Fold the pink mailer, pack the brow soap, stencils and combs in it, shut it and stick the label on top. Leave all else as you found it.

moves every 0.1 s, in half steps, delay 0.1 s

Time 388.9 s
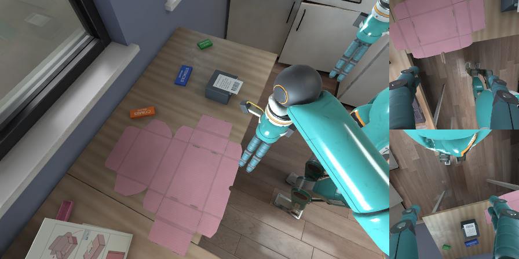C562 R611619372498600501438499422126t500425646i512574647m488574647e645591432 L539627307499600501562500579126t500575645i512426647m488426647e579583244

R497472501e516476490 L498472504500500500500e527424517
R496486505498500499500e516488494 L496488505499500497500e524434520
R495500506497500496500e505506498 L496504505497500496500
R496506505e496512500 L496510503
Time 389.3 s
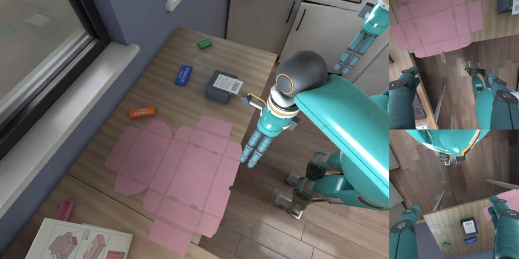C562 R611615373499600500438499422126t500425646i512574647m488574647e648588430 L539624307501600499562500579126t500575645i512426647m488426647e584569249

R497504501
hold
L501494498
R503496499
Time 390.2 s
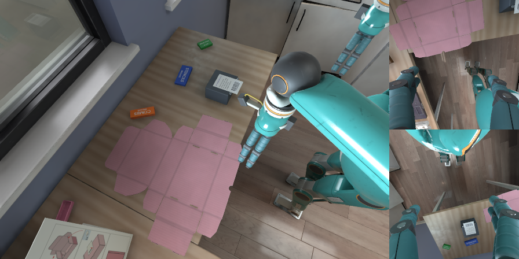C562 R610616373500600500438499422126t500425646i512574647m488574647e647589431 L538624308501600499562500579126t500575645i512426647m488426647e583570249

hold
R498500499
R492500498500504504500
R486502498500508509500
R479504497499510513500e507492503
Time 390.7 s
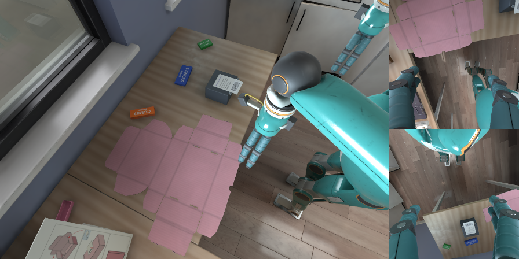C562 R609616373497600500436498423126t500425646i512574647m488574647e647589431 L538624308501600499562500579126t500575645i512426647m488426647e583570249

R471506495499512517500e510488502
R462508496499516522500e512486503
R455506497497518525500e513484501
R447506500497518530500e514486504
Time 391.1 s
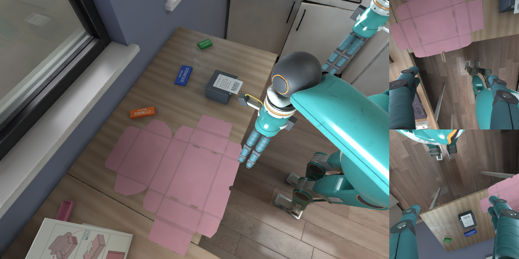C562 R602618372484599500429488430126t500425646i512574647m488574647e649586431 L538624308501600499562500579126t500575645i512426647m488426647e583570249

R440500501497518534500e516482503
R435498503496518538500e518482504
R432492504494516541500e522480506
R429486506494514546500e523480507
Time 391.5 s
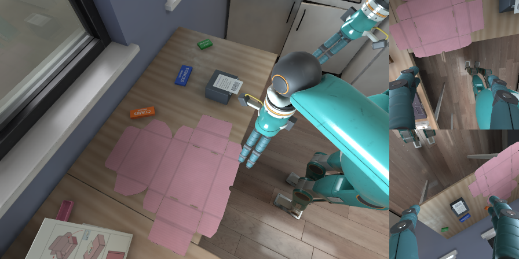C562 R587618372459591501426468441126t500425646i512574647m488574647e653582432 L538624308501600499562500579126t500575645i512426647m488426647e583570249

R429480505493510548500e525480507
R432472504492504549500e528478506
R439466502492498549500e532478508
R447462500491492549500e532478506
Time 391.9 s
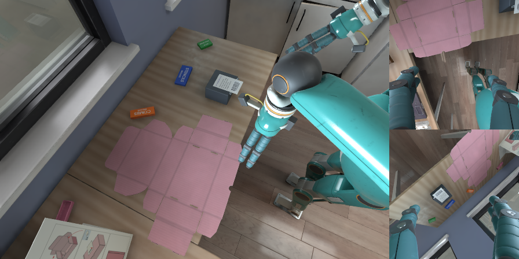C562 R572612374430572500439441447126t500425646i512574647m488574647e659578433 L538624308501600499562500579126t500575645i512426647m488426647e583570249

R458462491492486545500e533480509
R470466484493480543500e533478505
R484468477493474539500e537478506
R501474470495466533500e539480507
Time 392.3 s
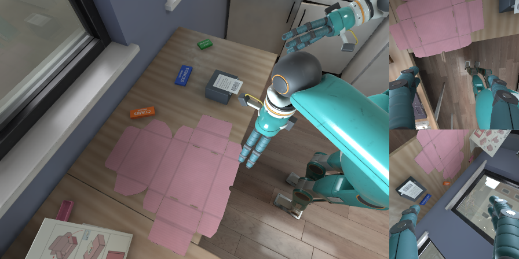C562 R563604371411545488469423445126t500425646i512574647m488574647e666573434 L538624308501600499562500579126t500575645i512426647m488426647e583570249

R511484459504458529500e531482504
R517490444514452526500e521478492
R516502437524450524500e504482486
R520512434534450522500e496482480
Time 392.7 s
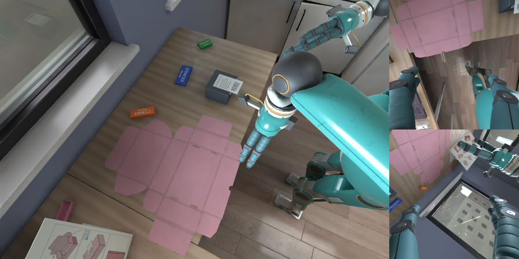C562 R565601361412528461504424436126t500425646i512574647m488574647e670569433 L538624308501600499562500579126t500575645i512426647m488426647e583570249

R524528439540450519500e492482479
R534542447542450513500e495480478
R539556459545450508500
R542570476547454502500
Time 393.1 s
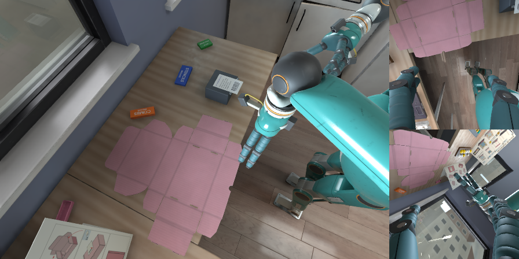C562 R572608348428534440539448424126t500425646i512574647m488574647e669565428 L538624308501600499562500579126t500575645i512426647m488426647e583570249

R545580493549456499500e498480477
R547582509553460496500e498482477
R543586527554464492500e497484479
R540580543554468492500e495484473
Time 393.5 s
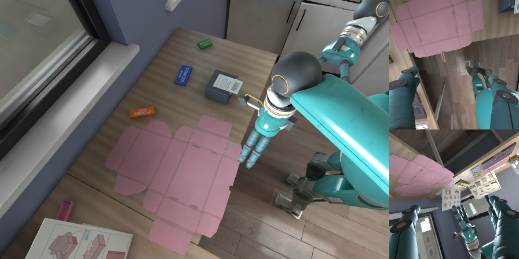C562 R582626347449559438562476425126t500425646i512574647m488574647e668561423 L538624308501600499562500579126t500575645i512426647m488426647e583570249

R535576556555472491500e498484477
R533566566553476490500e499484478
R528558573552480489500e499486479
R523548577549482490500e499486479
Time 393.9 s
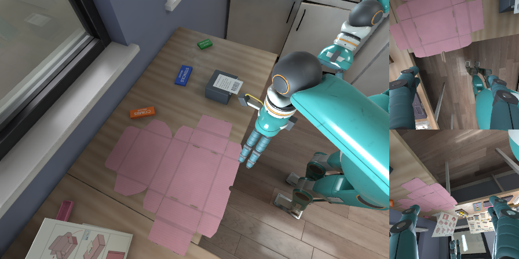C562 R590643361465584458576499434126t500425646i512574647m488574647e667558419 L538624308501600499562500579126t500575645i512426647m488426647e583570249

R521538578546486491500e499488479
R517528577544490492500e502486481
R514522573541492493500e497492483
R511512567536492495500e501490485
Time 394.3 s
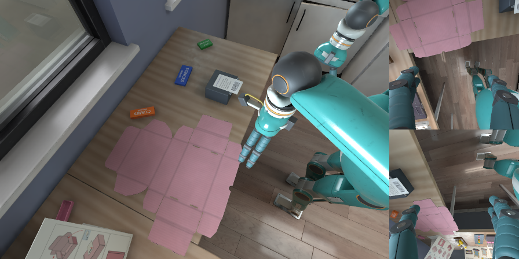C562 R595651378474595486582514444126t500425646i512574647m488574647e667556416 L538624308501600499562500579126t500575645i512426647m488426647e583570249

R509510562531496495500e500492487
R505504551527498495500e499494488
R504502539521498497500e498496490
R503498528516498499500e501496494
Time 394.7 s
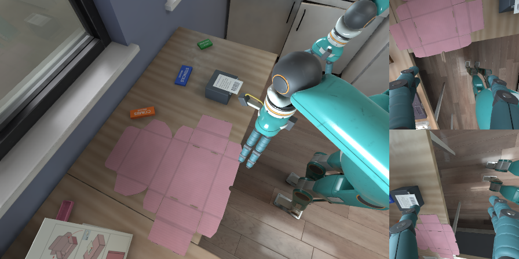C562 R597652391478597506584522451126t500425646i512574647m488574647e667555414 L538624308501600499562500579126t500575645i512426647m488426647e583571249

R502498519510498498500e501496494
Re499498497
hold
hold
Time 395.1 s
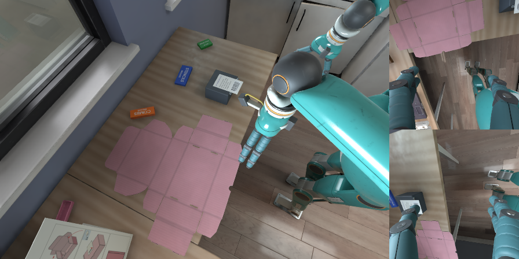C562 R597652395479597511585524453126t500425646i512574647m488574647e667554413 L538624308501600499562500579126t500575645i512426647m488426647e583570249

hold
R500500500
hold
L499500497502498501500
L498500495502494501500
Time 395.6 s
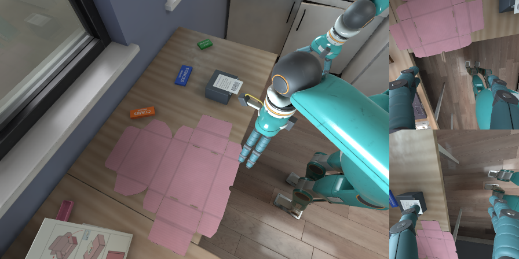C562 R597652395479597511585524453126t500425646i512574647m488574647e667555413 L538624308501600499562500579126t500575645i512426647m488426647e583570249

L497500492503490499500
L495502491504486500500
L494502489504484500500
L493502486506480501500e506508483
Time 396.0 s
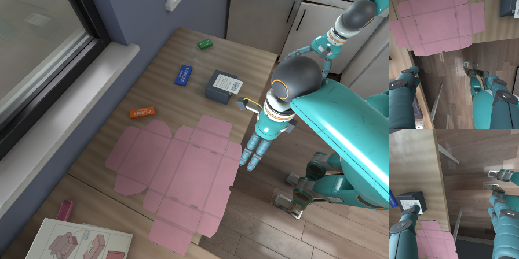C562 R597652395479597511585524453126t500425646i512574647m488574647e667555413 L537624306500600502555498584126t500575645i512426647m488426647e583572246

L494504484506476501500e508508479
L494506484507472499500e505512476
L492508483510470498500e505514476
L491514482511466496500e503518475
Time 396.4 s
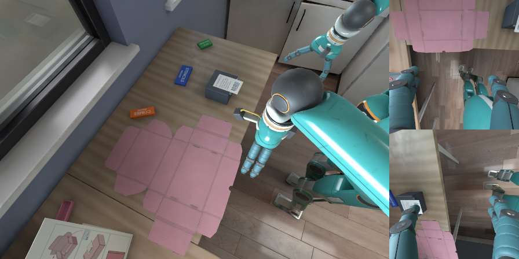C562 R597652395479597511585524453126t500425646i512574647m488574647e667554413 L536625303500600508538493592126t500575645i512426647m488426647e584574241

L492514485511464496500e501522474
L493514488513464495500
L495520491512462493500
L495522496513460491500e496528476
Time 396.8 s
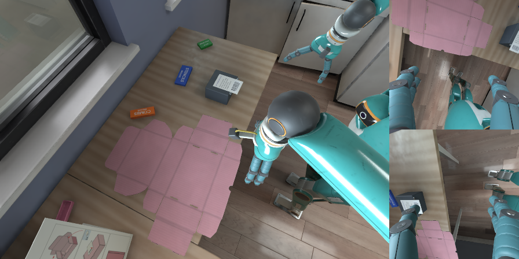C562 R597652395479597511585524453126t500425646i512574647m488574647e667555413 L534629300500599517512483598126t500575645i512426647m488426647e584579235

L496524500514460489500e491532476
L497528505513460486500e488534479
L499530511512460484500e486536482
L500532518513462482500e484536488
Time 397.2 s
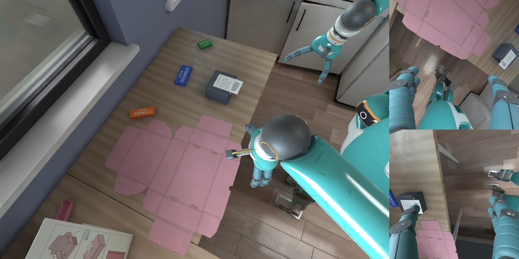C562 R597652395479597511585524453126t500425646i512574647m488574647e667554413 L534634301503596527480474595126t500575645i512426647m488426647e582587230

L503532528513462482500e482536492
L506530534510460478500e478534496
L508530539509462476500e473534501
L509530542507460475500e471532506
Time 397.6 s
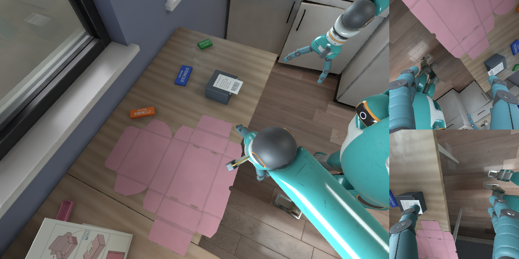C562 R597652395479597511585524453126t500425646i512574647m488574647e667554413 L535641308508593536450473582126t500575645i512426647m488426647e577594229

L509530546504460473500
L512528550500460471500
L513528552498458471500e467520524
L513524552496458471500e470512526
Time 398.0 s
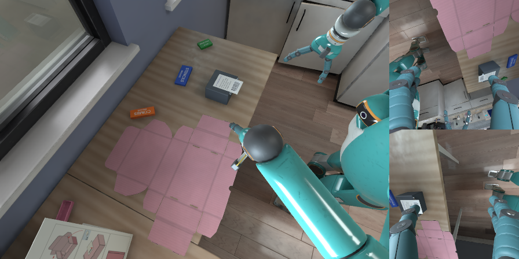C562 R597652395479597511585524453126t500425646i512574647m488574647e667554413 L538648318515590541423485562126t500575645i512426647m488426647e570600233

L515520553493458472500e467510533
L516518551488458474500e467506538
L516516550487458476500e472496540
Re500498496 L517514548486460478500e475488539
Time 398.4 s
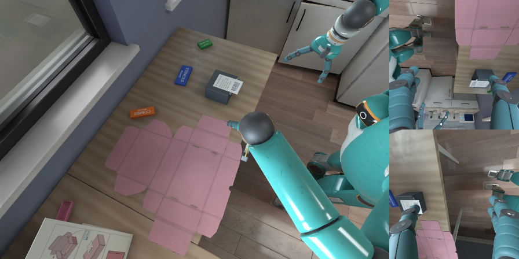C562 R597652395479597511585524453126t500425646i512574647m488574647e667554413 L541652330520589540407505535126t500575645i512426647m488426647e564601241

L517514543483460481500e477486540
Re500504504 L514510540481460484500e479480541
L513504535482460487500e485472537
L512510530481460489500e487474538
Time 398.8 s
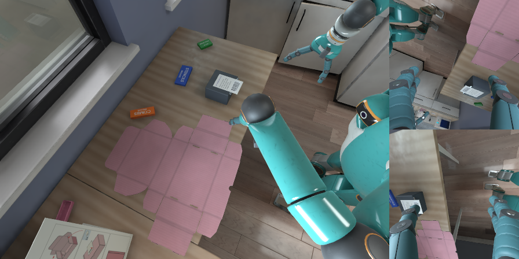C562 R597652395479597511585524453126t500425646i512574647m488574647e667555413 L544654338521592534402520505126t500575645i512426647m488426647e559597250

L510498525483462494500e494466532
L509504519483462494500e495466533
L506502516484464497500e499468530
Re503502504 L500496513485466499500e502466525
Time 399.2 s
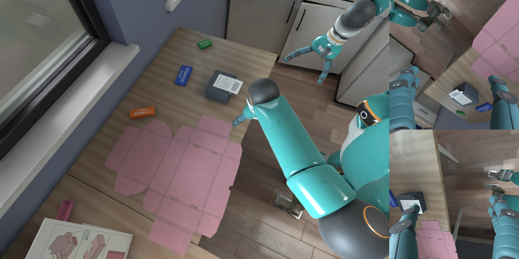C562 R597652395479597511585524453126t500425646i512574647m488574647e667554412 L547655343516595527406524474126t500575645i512426647m488426647e559590257

L500496509487466500500e506468525
L497498505488466501500e505474522
L496488505491470505500e512466517
L496494500491474505500e509472519
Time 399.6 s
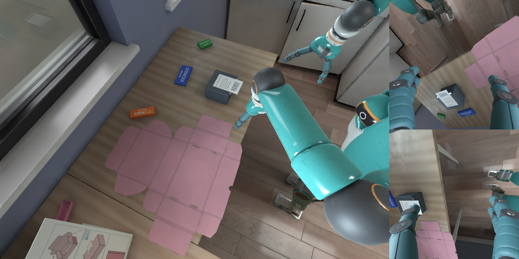C562 R597652395479597511585524453126t500425646i512574647m488574647e667554413 L546654345509597521416519449126t500575645i512426647m488426647e560583262

L496496498492476503500e509474518
L495494497494478504500
L494492499496480505500
L496494498496484503500e507484508
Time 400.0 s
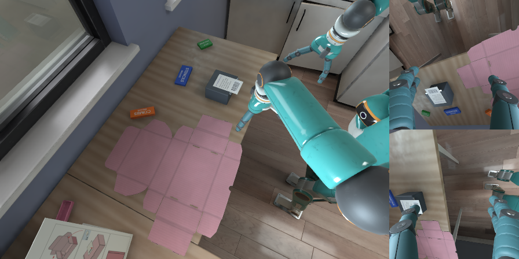C562 R597652395479597511585524453126t500425646i512574647m488574647e667555413 L545653345502599517426513434126t500575645i512426647m488426647e562579264

L496496498497488501500
L498496499497492501500
L498500499
hold
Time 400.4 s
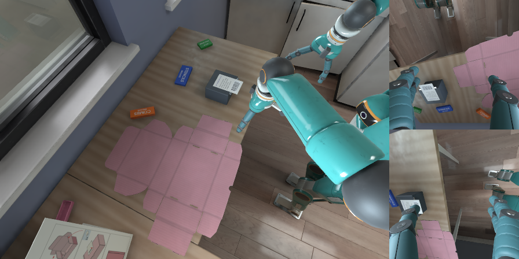C562 R597652395479597511585524453126t500425646i512574647m488574647e667554413 L544652344500599515431511428126t500575645i512426647m488426647e563577265

hold
R500506500t500501500i500499500m500499500e496504503 L500508500t500499500i500501500m500501500
R500544500t500509500i500491500m500491500e475526519 L500546500t500491500i500509500m500509500
R502580501t500512500i500488500m500488500e456546532 L500580500t500488500i500512500m500512500e481528509
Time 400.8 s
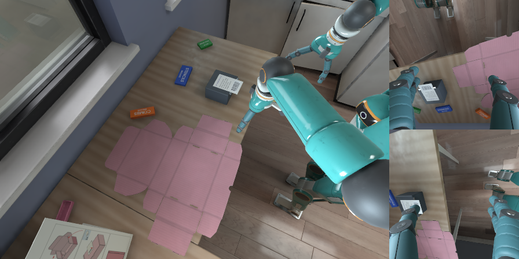C562 R597653395479597511585524453126t500426646i512573647m488573647e665556414 L544653344500599515431511428126t500574646i512427647m488427647e562578266

R500564500t500511500i500489500m500489500e467536524 L497562501t500489500i500511500m500511500e484522506
Rt500508499i500490499m500490499e489512506 L497520501t500493500i500501500m500501500e496506500
Rt500507500i500489500m500489500 Lt500494502i500505501m500505501
R503500499t500506500i500489500m500489500 Lt500503500i500503500m500503500
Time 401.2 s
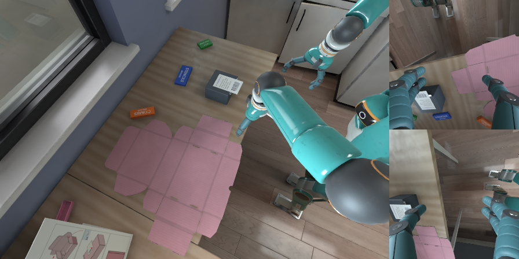C562 R597664395479597511585524453102t500439646i512558647m488558647e661561417 L544664344500599515431511428107t500562646i512437647m488437647e560581266

Rt500506500i500488500m500488500 Lt500500499
R499502502t500507500i500489500m500489500 L499502502t500499498i500502499m500502499
Rt500508500i500489500m500489500 Lt500497500
Rt500508500i500488500m500488500 Lt500485502i500512501m500512501 B501502500
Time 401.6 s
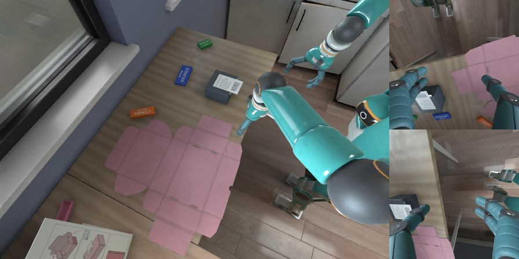C562 R597664395479597511585524453081t500447646i512545647m488545647e661561417 L544664344500599515431511428102t500561645i512442647m488442647e560581267

Rt500508500i500488500m500488500 Lt500499500i500501500m500501500 B501506501
Rt500509500i500490500m500490500 Li500499500m500499500 B502510503
Rt500509500i500495500m500495500 B504514504
Rt500509500i500497500m500497500 B505518504
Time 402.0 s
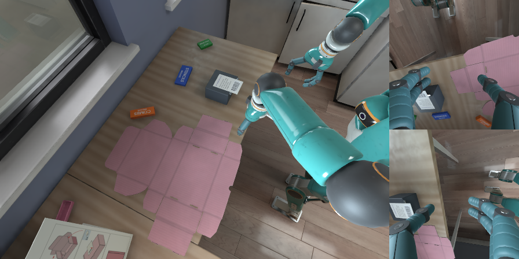C562 R595664392479597511585524454059t500457646i512532647m488532647e657561415 L542664342500599515431511428096t500557646i512444647m488444647e557581263

Rt500507500i500499500m500499500 B505522505
Rt500508499i500492499m500492499 Li500499500m500499500 B506525506
Rt500503500i500499500m500499500 B507528507
Rt500506499i500496499m500496499 B508531507
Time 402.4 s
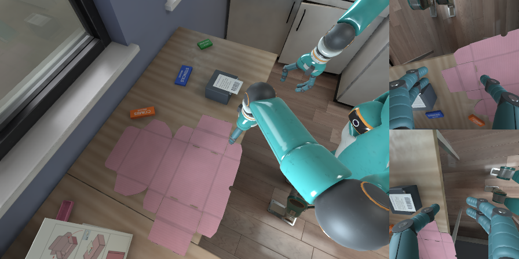C562 R586664385479597511586524455045t500466645i512528647m488528647e647561408 L533664333500599515433511427099t500559646i512443647m488443647e550581255

Rt500502500i500502500m500502500 B508534508
Rt500502500i500502500m500502500 B509536508
B509536509
B509538509
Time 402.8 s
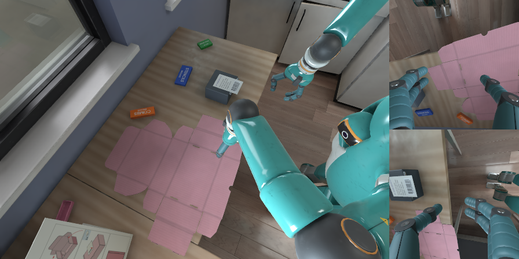C562 R572664373478597510587524457043t500469645i512529646m488529646e633561398 L521664321499599515434511425099t500559646i512442647m488442647e539581242

B509539509
B509538509
B510538509
B510537509
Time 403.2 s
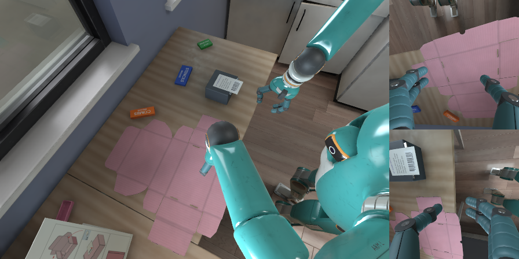C562 R557664360478597510588524460044t500469645i512530646m488530646e617561386 L508664306499599515436511424099t500559646i512442647m488442647e528581228

B509536508
B508534508
B507532508
B507530507
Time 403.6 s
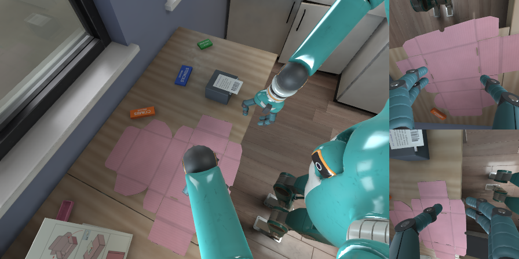C562 R544664347478597509589524462044t500469645i512530646m488530646e604561375 L496664292499599515438511422099t500559646i512442647m488442647e518581215

B507527506
B506524506
B505520505
B504516504
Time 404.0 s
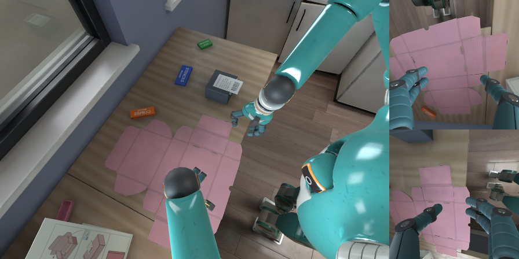C562 R534664338478597509590524464044t500469645i512530646m488530646e594561367 L487664281499599515440511421099t500559646i512442647m488442647e512581206

B503512503
B502508502
B501505501
hold
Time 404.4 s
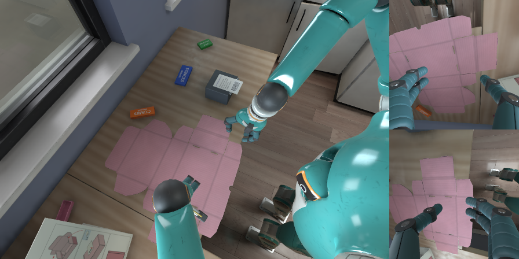C562 R530664334478597509590524464044t500469645i512530646m488530646e591561364 L484664277498599515441511420099t500559646i512442647m488442647e509581202

hold
hold
hold
hold
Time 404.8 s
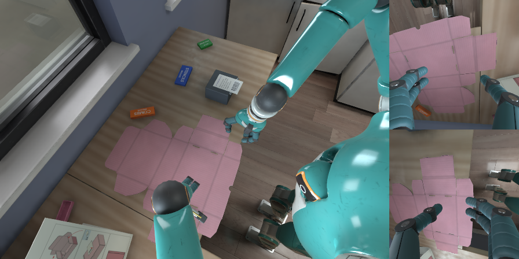C562 R531664334478597509590524464044t500469645i512530646m488530646e591561364 L484664277498599515441511420099t500559646i512442647m488442647e509581202

R500504496 L500506504500498500500
R500520480501500503500 L503534526495490497500e477510535
R500540462503500504500 L506564549490484498500e465516574
R500550453502500505500 L506580562488480497500e462518595
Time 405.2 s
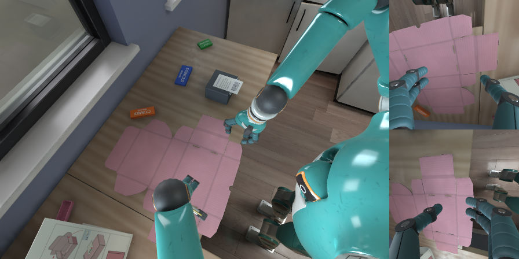C562 R531667331476597509590525464044t500469645i512530646m488530646e587561359 L484669280499599512445509417100t500559646i512442647m488442647e505582210

R501548452502500505500e458512447 L505580564488478497500e468520606
R501544452502500505500e460520459 L507576565490478498500
R501552450500500504500e456526453 L510582560490480498500
R501550452502500505500e460522439 L505578542492486498500
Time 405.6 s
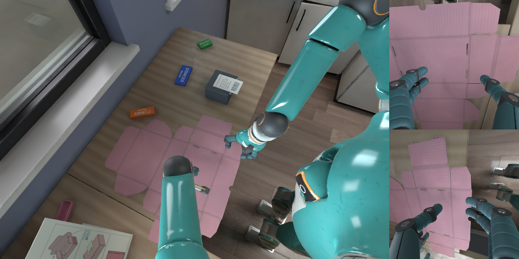C562 R530678320473596511589529465044t500469645i512530646m488530646e577565348 L486686294499600503458502409100t500559646i512442647m488442647e499588233

R498548453502500505500 L501570521496492498500
R500548449502500505500 L501558507
R502546454502500505500 L499542502
R502528472 L500520500
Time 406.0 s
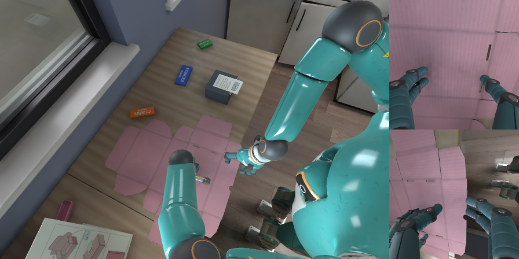C562 R530688310469594513588533465044t500469645i512530646m488530646e570571335 L486700298501600500463500407100t500559646i512442647m488442647e497595241

hold
hold
Li500499500
hold
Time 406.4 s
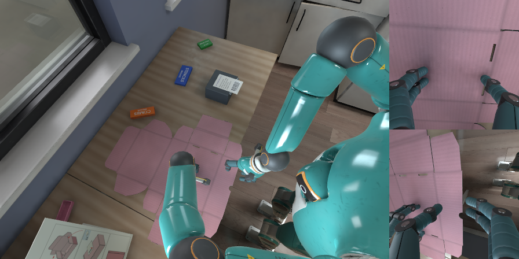C562 R530690307468594513588534465044t500469645i512530646m488530646e569572334 L486701298500600500463500407100t500560645i512443647m488443647e497595241

hold
Li500498500m500499500
R496498503
Lt500499501
hold
Lm500498499
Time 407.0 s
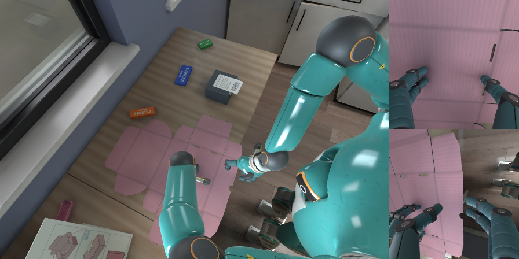C562 R530690308469594513588534466044t500469645i512530646m488530646e569572334 L486701298500600500463500407100t500560646i512443647m488443647e497595241

hold
R500512500 L499510497t500498500i500497499
R499536502 L500514500m500500501
R498552504e475536486 Lm500501501
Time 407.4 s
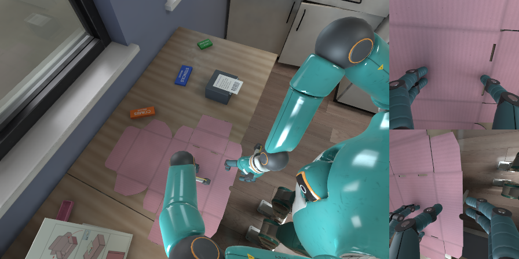C562 R530694308468594513587534465044t500469645i512530646m488530646e567575334 L487701299500600500463500407101t500560645i512443646m488441646e497595241

R498556504e475540488 L500514500i500497500
R491544505e480532495 Lm500501500
R479522508e488520501 Li500501501
R471504511e497506507 L499514497t500496501
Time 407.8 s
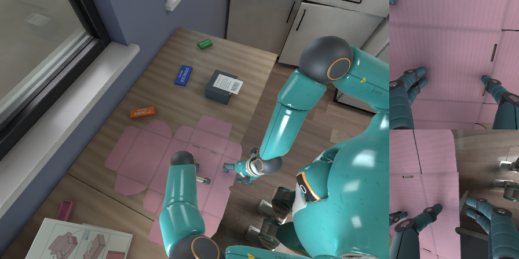C562 R528702309468594513587534466042t500470645i512530646m488530646e563581332 L487701299500600500463500407103t500561645i512440646m488442646e497595241

R467504513e497508507 Li500502501
R472494513t500498501e501498507 Lt500495501m500501501
R483474508e510482511 Li500503501
R487456505e518468513 Lt500494501
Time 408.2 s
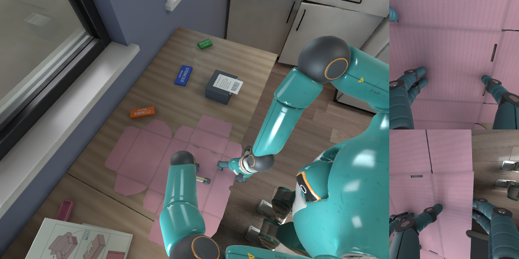C562 R524701311469594513588534466045t500469645i512531647m488531647e563582333 L487701299500600500463500407103t500561645i512440646m488442646e497595241

R484448506e523464513 Li500504501
R480454506500498500500 Lt500493502
R472456509i500497500m500497500
R466464511m500496500 Li500505501
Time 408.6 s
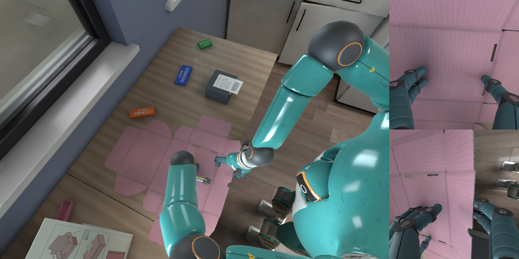C562 R520691312468594513588534466048t500468646i512533647m488533647e567575337 L486701299500600500463500407103t500561645i512440647m488441647e498595241

R461468513i500495499m500495499 Lt500495501i500503501
R456474515i500494499m500494499 Lt500494501i500505501m500504501
R452482517i500493499m500493499 Lt500491501i500507501m500507501
R449492518i500493499m500493499 Lt500489501i500508501m500508501
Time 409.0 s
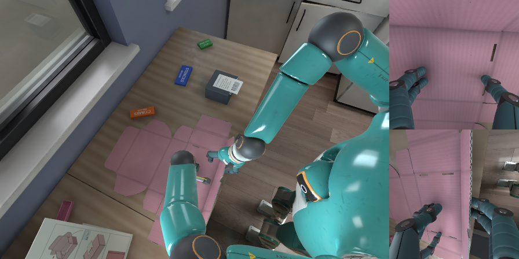C562 R512685315469594513588534466047t500468646i512533647m488533647e568576343 L486701299500600500464500407103t500561646i512440647m488442647e498595241

R448500517499500502500i500493499m500493499
R449510518i500493499m500493499
R453516516i500494499 Lt500491501i500506501m500506501
R464514512 Lt500493501i500505501m500505501
